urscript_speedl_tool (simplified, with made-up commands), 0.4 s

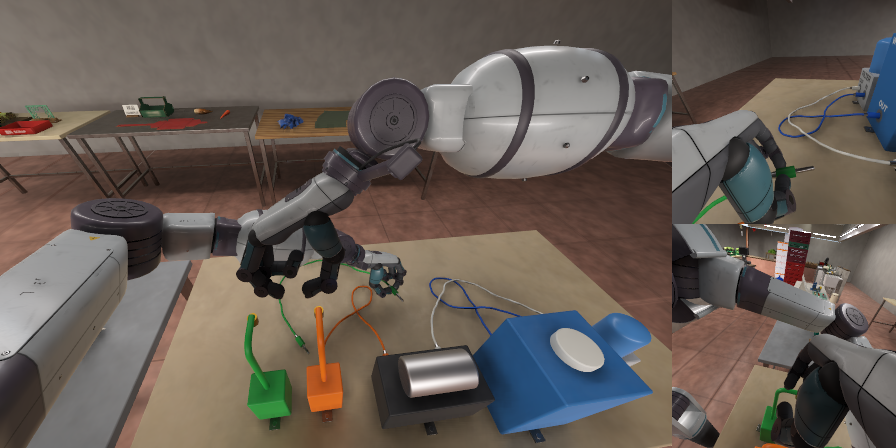R -57 292 188, 1 93 -38, -100 0 -3, 10, tips 24 37 134, 26 80 135, 9 55 93. L 177 648 435, 33 88 -35, -80 6 -60, 2, tips 25 -41 133, 27 -71 136, 9 -56 79. Base. Camera 1548, 0 65 76, 100 0 0

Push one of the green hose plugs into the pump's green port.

right: speedl(in_tool([0.000, 0.000, 0.000, 0.00, 0.00, 0.00]), a=5)
right: rq_move(234)
right: set_thumb([0.000, 0.000, 0.000])
right: set_index([0.000, 0.000, 0.000])
right: set_middle([0.000, 0.000, 0.000])
left: speedl(in_tool([0.127, 0.096, 0.091, -0.44, -0.02, 0.56]), a=5)
left: rq_move(255)
left: set_thumb([0.000, 0.000, 0.000])
left: set_index([0.000, 0.000, 0.000])
left: set_middle([0.000, 0.000, 0.000])
set_base([0.000, 0.000, 0.000])
